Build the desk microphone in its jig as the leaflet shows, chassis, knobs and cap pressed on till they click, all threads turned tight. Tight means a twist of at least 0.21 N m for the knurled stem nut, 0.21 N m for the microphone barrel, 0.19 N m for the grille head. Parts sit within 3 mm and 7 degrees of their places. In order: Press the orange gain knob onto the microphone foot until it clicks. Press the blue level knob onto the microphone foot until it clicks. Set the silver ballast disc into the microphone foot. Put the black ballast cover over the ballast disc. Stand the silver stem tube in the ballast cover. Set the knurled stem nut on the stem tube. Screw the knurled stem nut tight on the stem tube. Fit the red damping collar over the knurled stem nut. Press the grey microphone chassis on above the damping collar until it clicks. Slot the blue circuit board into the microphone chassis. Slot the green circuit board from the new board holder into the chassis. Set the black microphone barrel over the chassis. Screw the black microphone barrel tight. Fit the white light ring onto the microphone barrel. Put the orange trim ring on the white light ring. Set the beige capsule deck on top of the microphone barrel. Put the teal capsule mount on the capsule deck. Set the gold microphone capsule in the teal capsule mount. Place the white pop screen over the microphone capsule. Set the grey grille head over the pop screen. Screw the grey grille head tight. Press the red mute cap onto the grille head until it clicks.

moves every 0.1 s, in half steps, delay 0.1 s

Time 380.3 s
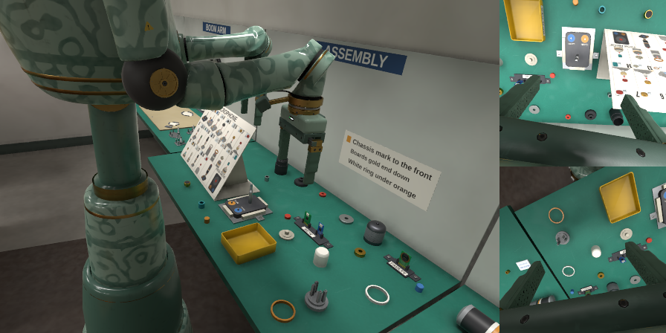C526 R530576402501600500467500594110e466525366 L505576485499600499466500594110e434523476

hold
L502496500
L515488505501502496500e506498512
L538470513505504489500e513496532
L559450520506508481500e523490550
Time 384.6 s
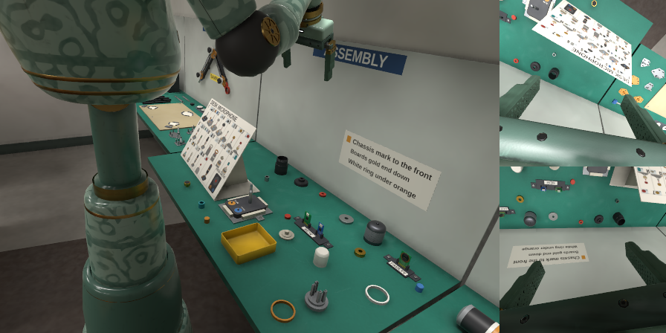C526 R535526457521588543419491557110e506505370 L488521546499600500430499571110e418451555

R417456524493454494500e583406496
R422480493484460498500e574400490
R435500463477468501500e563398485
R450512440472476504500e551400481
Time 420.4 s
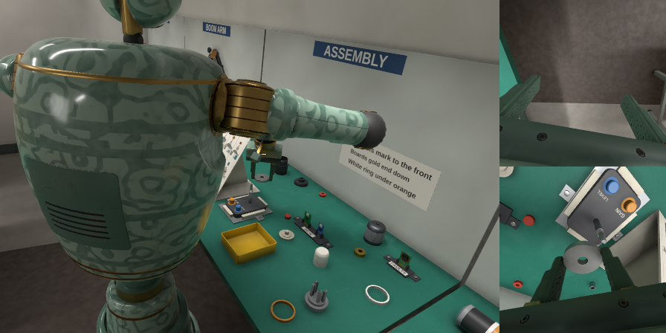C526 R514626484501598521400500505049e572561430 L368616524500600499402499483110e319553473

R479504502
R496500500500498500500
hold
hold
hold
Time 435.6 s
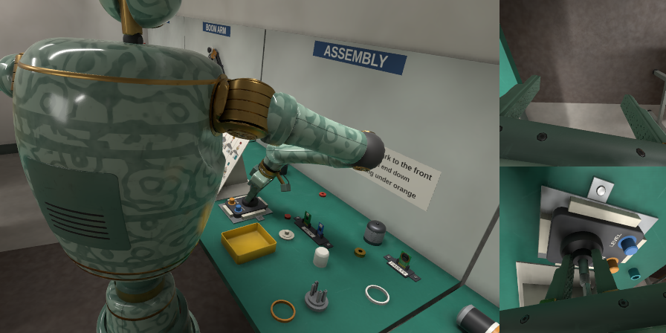C526 R511646484465591522449501414025e573570420 L368616524500600499402499483110e319553472

hold
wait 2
R500500500500500500519
hold
hold
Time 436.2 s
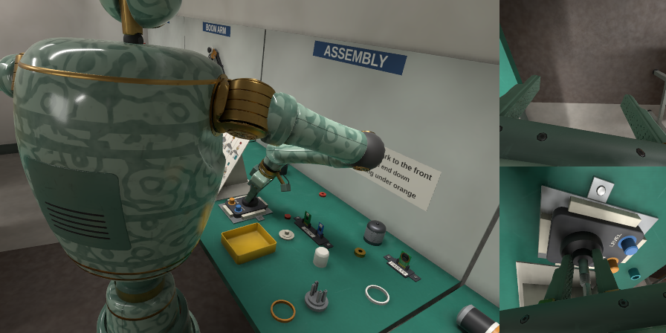C526 R511646484465591522449501414044e573570420 L368616524500600499402499483110e319553472

hold
R499486498
R499466498
R500444500
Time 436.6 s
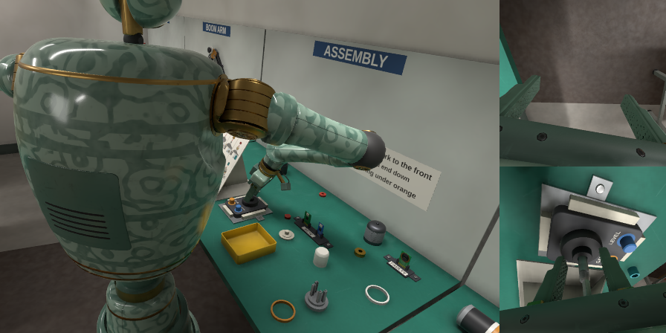C526 R511641484465591522449501414044e573568419 L368616524500600499402499483110e319553472

R500428500
R500420500
R500416500
R506420504498502501500
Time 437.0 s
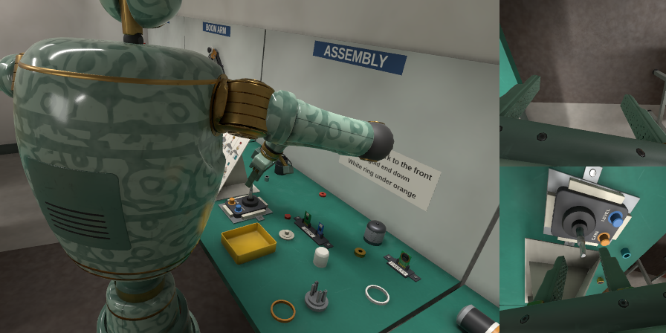C526 R511624484465591522449501414044e576561418 L368616524500600499402499483110e319553472

R519430510498506501500
R544456523497510499493
R573494542496518495500
R591520554495526493500
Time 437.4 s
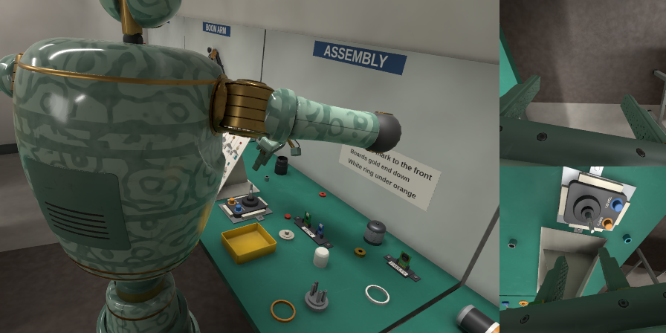C526 R521617489468592523442500419037e577556417 L368616524500600499402499483110e319553472

R596528556495528493500
R591526565495528493500
R578522576494530491500
R548526587494528491500e474508571
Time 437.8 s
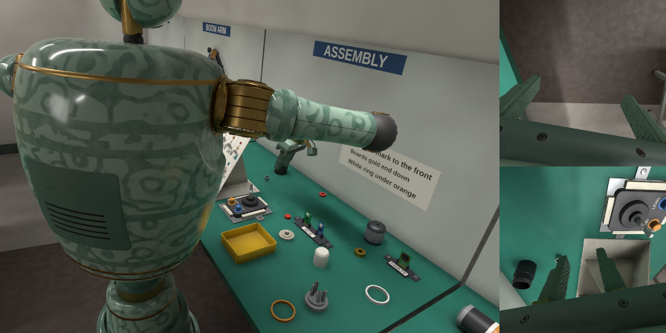C526 R540622504478594524426499433037e575558423 L368616524500600499402499483110e319553472

R507534594495526493500
R477546593493528494500
R462560584493530494500
R457568571493530494500
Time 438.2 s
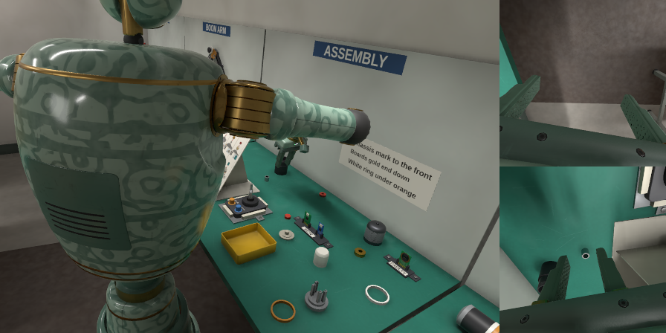C526 R539632523486596522413499450037e565563443 L368616524499600499402499483110e319553472

R458568562493528494500
R464556549496522495500
R473542535499516496500
R484528519
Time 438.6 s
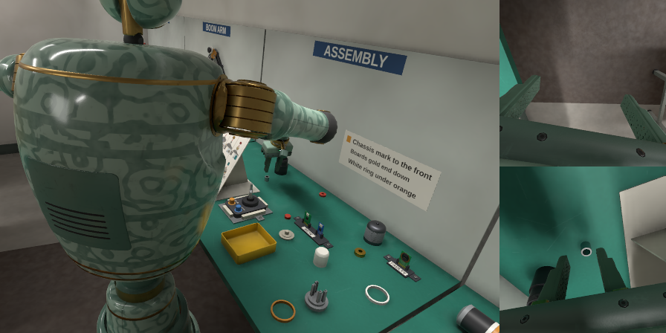C526 R531644534492598520406499465037e551569456 L368616524500600499402499483110e319553472

R492512507501504497500
hold
hold
hold
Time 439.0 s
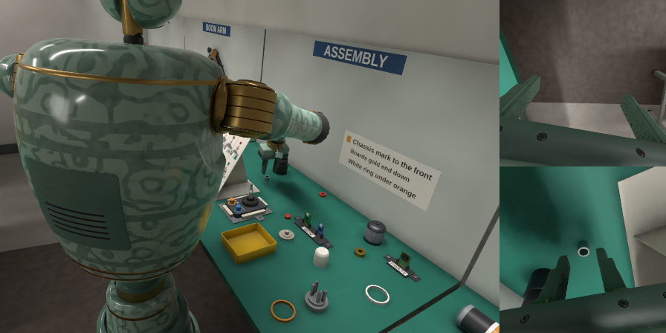C526 R530645536493598520406500467037e549570457 L368616524500600499402499483110e319553472

R499512503500498500500
R498526505
R495530504
R497526503
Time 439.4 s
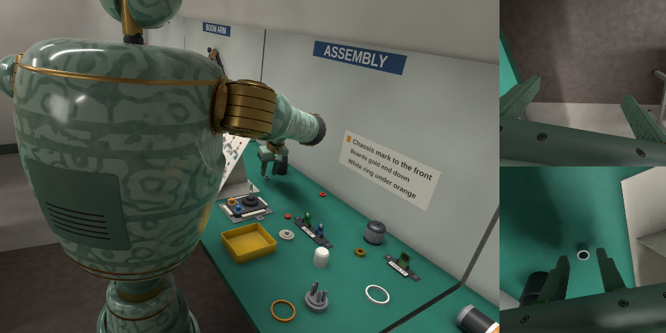C526 R530650537493598520406500466037e546572458 L368616524500600499402499483110e319553472

R498524505
R497522503
R499512503
hold
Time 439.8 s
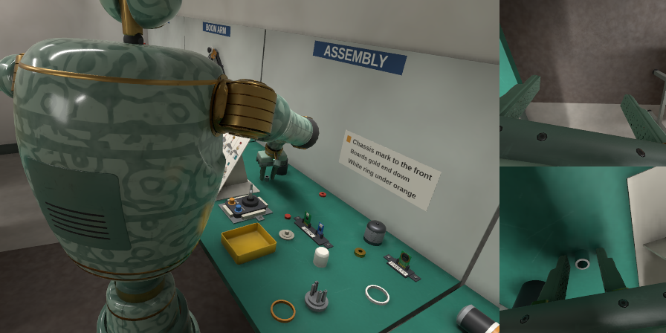C526 R530654538493598520406500466037e542575459 L368616524500600499402499483110e319553472

hold
R499500498500500500476
hold
hold
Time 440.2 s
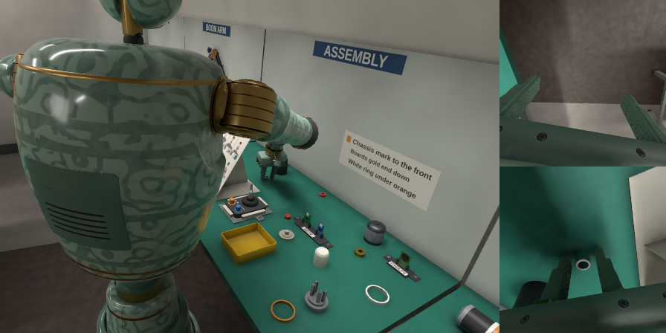C526 R530654537493598520406500466018e542575459 L368616524500600499402499483110e319553472

hold
R500494500
R501478497
R504460494
R513450484500494500500
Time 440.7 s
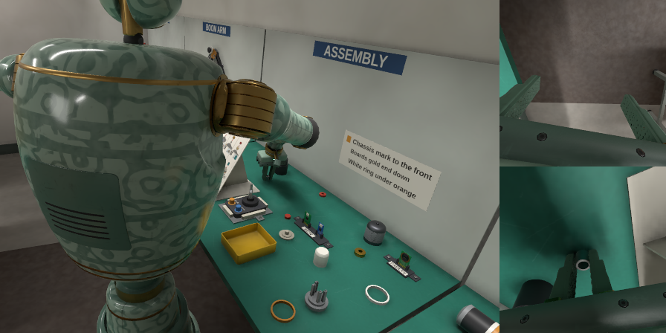C526 R530650537493598520406500466018e545573458 L368616524500600499402499483110e319553472

R520446470500486500500e552466473
R532438455500480500500
R541432441498476501500
R545430430499472503500
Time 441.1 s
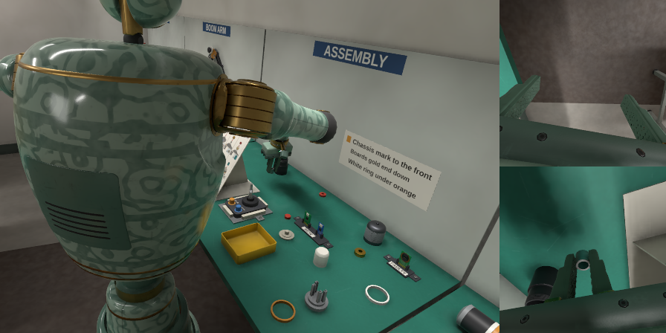C526 R535639530491598520410501456018e559565449 L368616524500600499402499483110e319553472

R542434421499470503500
R527452412498472501500
R509472404497474499500
R474488407498474501500
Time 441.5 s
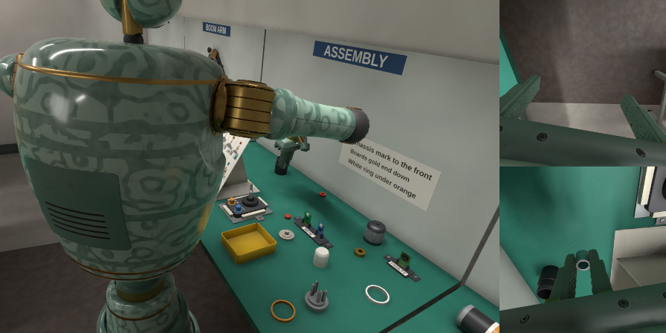C526 R542626509487598517423501437018e571559432 L368616524500600499402499483110e319553472

R440496414498474501500
R418500423498472501500
R412500432498470501500
R413500440498472501500e498500505
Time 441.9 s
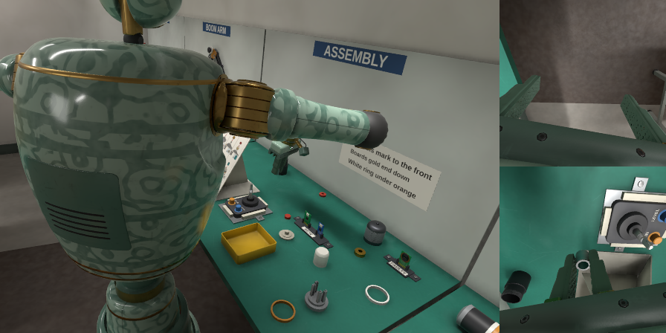C526 R528626494484598514435501424018e574559425 L368616524500600499402499483110e319553472

R421500448498476501500e496500512
R439500462500482500500
R460500475500488500500
R480500487
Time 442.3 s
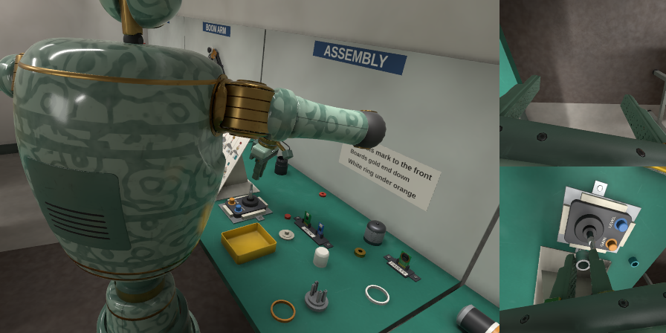C526 R513626485483598512448501415018e573559428 L368616524500600499402499483110e319553472

R494500496499498503500
hold
R500500500500500500500
hold
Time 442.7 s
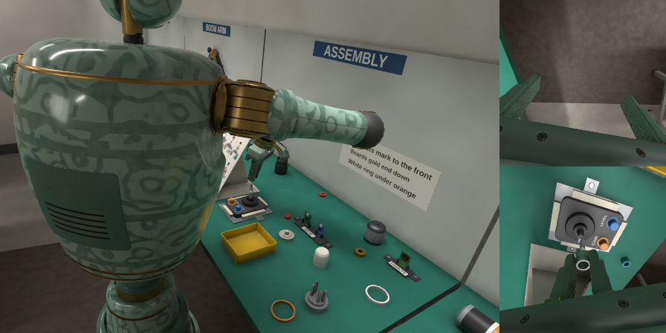C526 R512626484481598511449500414018e573560428 L368616524500600499402499483110e319553472

hold
hold
R502502499
R500506500
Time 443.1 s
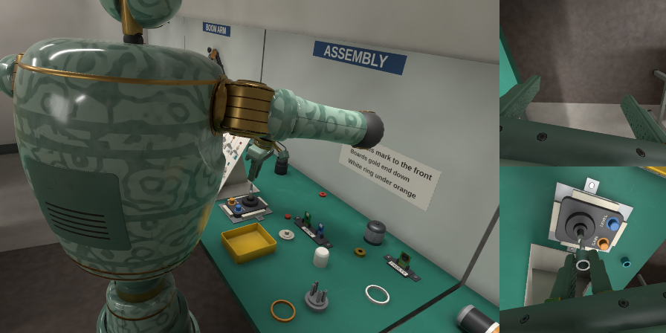C526 R512626484482598511449500414018e573560428 L368616524500600499402499483110e319553472

R500508500
R500510500
R499512498
R499510498
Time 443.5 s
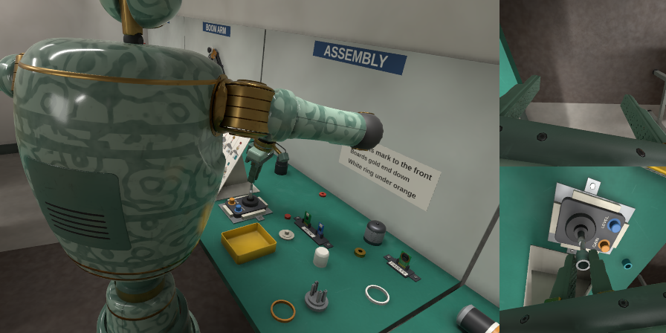C526 R511629484482598511449500414018e572561428 L368616524500600499402499483110e319553472

R500510500
R502510499
R501510497
R499510498
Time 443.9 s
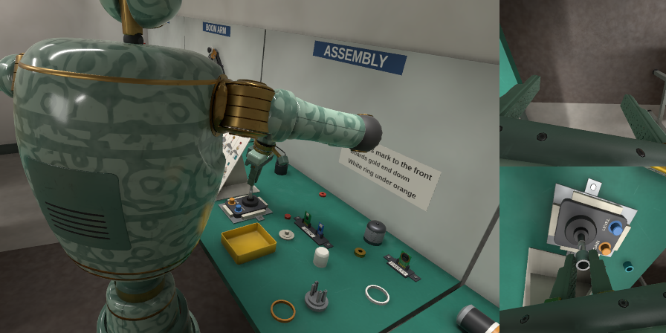C526 R512631484482598511449500414018e572562428 L368616524500600499402499483110e319553472

R500510500
R500512500
R500512500
R500510500
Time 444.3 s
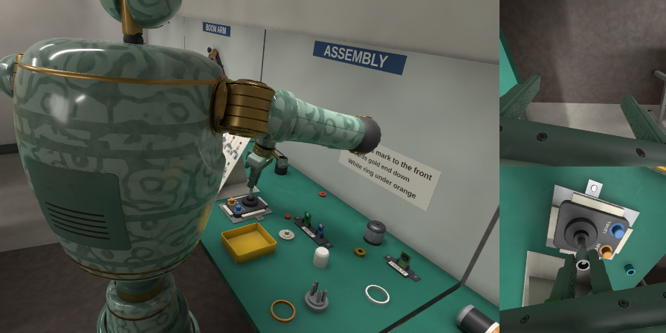C526 R512634484482598511449500414018e572563428 L368616524500600499402499483110e319553472

R499510498
R499510498
R499510498
R500510500
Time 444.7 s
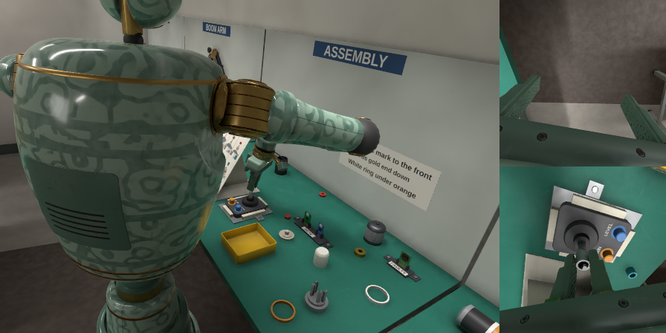C526 R512636484482598511449500414018e571565428 L368616524500600499402499483110e319553472

R500510500
R500510500
R500510500
R500510500
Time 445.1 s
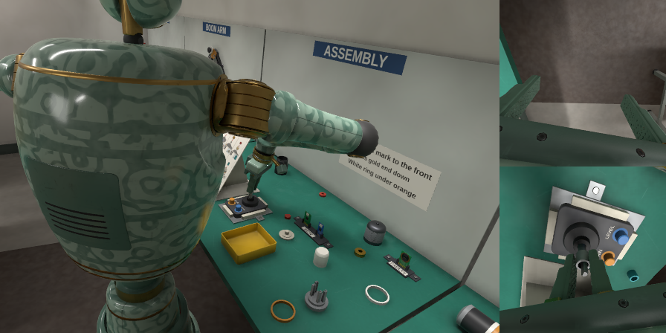C526 R512639484482598511449500414018e571566429 L368616524500600499402499483110e319553472

R499510498
R499510498
R500510500
R500510500
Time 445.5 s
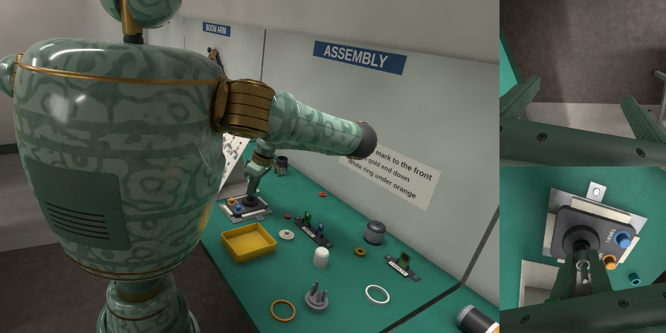C526 R511641484482598511449500414018e571567429 L368616524500600499402499483110e319553472

R500510500
R500510500
hold
R500500500
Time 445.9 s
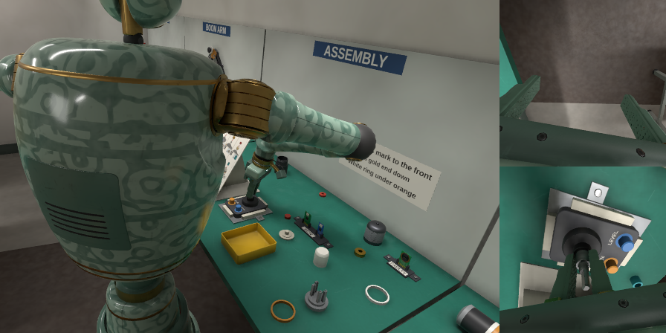C526 R511643484482598511449500414018e570568429 L368616524500600499402499483110e319553472

hold
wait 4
R499500498500500500519
hold
hold
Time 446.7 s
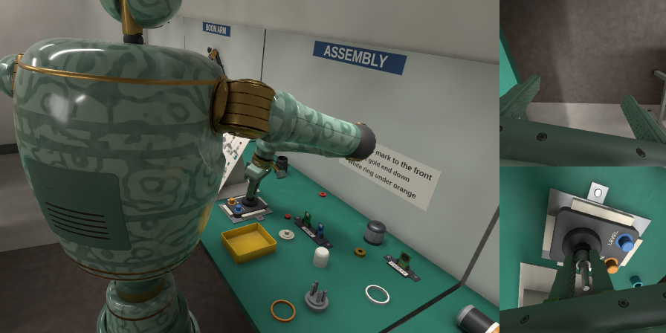C526 R511643484482598511449500414037e570568429 L368616524500600499402499483110e319553472

hold
R500496500
R500478500
R500456500
